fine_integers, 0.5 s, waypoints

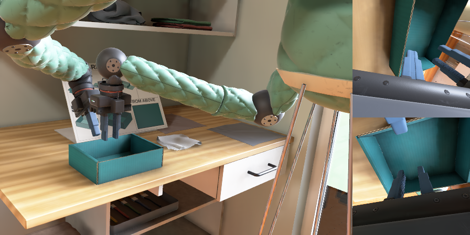R 678 51 904, 0 0 -100, -12 -99 0, 27. L 761 41 891, -58 7 -81, -80 9 59, 0. Base. Camera -83 670 1221, 62 -74 -25, -75 -65 7
67789,5134,90420,-31343,1906,30,2658,76102,4052,89123,17640,-19825,-6511,0,0,0,0

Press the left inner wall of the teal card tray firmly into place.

68566,11357,90087,-31324,1896,-17,2658,76688,9676,89157,17628,-19830,-6550,0,0,-1,-1
